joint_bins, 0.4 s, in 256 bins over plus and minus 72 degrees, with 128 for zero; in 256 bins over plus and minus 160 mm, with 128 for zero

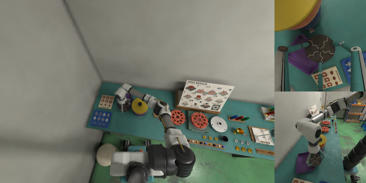R joints 57 2 -74 63 -126 86 121, 503 136 68, 0 0 -100, -45 89 0, 97, tips 0 -53 199, 49 29 200, -47 28 200. Torso joints 488. Base. Camera 43 -4 1226, 48 0 -88, -1 -100 0

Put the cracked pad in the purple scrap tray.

134 115 135 92 128 120 124 120 128 130 127 125 126 126 130 126 126 128 128 128 128
